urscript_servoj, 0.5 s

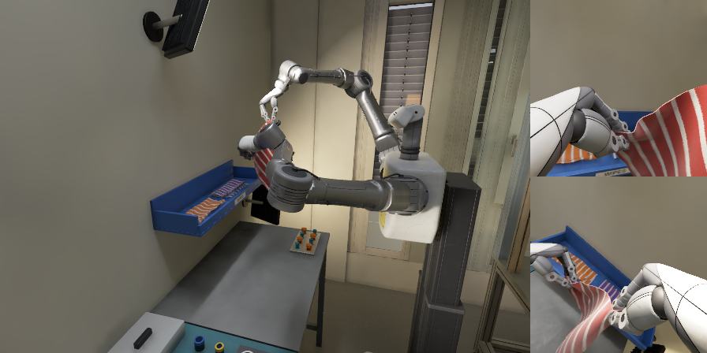R joints 150 52 -118 87 129 -68 43, 625 -105 704, -12 1 -99, 98 14 -12, 0, tips 17 44 135, 24 55 136, 7 51 135, -11 52 132. L joints 87 62 -63 119 54 -49 111, 673 17 580, 16 -74 -65, -98 -6 -18, 0, tips 17 -42 136, 28 -52 135, 7 -54 137, -11 -51 131. Torso joints 852. Base. Camera 216 1178 831, 31 -91 -28, -95 -32 -1
servoj([2.6194, 0.9019, -2.0524, 1.5130, 2.2496, -1.1785, 0.7587]) # right
rq_move(255) # right
set_thumb([0.017, 0.044, 0.135]) # right
set_index([0.024, 0.055, 0.136]) # right
set_middle([0.007, 0.051, 0.135]) # right
set_ring([-0.011, 0.052, 0.132]) # right
servoj([1.5215, 1.0739, -1.1052, 2.0715, 0.9480, -0.8517, 1.9344]) # left
rq_move(255) # left
set_thumb([0.017, -0.042, 0.136]) # left
set_index([0.028, -0.052, 0.135]) # left
set_middle([0.007, -0.054, 0.137]) # left
set_ring([-0.011, -0.051, 0.131]) # left
set_torso([0.852])
set_base([0.000, 0.000, 0.0000])

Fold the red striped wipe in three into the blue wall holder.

servoj([2.6539, 0.9104, -2.0738, 1.6203, 2.1476, -1.0268, 0.8500]) # right
set_thumb([0.020, 0.068, 0.125]) # right
set_index([0.021, 0.039, 0.129]) # right
set_middle([0.006, 0.044, 0.132]) # right
servoj([1.6410, 1.1728, -1.1327, 2.0766, 1.1177, -0.9600, 1.7205]) # left
set_thumb([0.020, -0.068, 0.125]) # left
set_index([0.022, -0.040, 0.129]) # left
set_middle([0.006, -0.044, 0.132]) # left
set_base([0.000, 0.000, -0.0001])
